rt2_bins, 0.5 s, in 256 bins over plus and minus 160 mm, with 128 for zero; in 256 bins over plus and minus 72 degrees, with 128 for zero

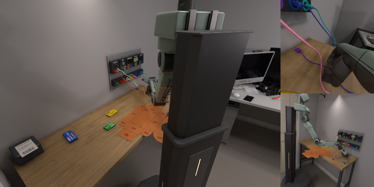R 784 -230 9, 33 24 -91, 57 -82 0, 9, tips 22 36 128, 23 76 130, 8 53 90, -13 48 79. Base. Camera -448 383 689, 82 -35 -45, -39 -92 0

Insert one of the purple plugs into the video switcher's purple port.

0 129 129 119 128 128 129 236 128 128 128 128 128 128 128 128 128 128 128 128 128 128 128
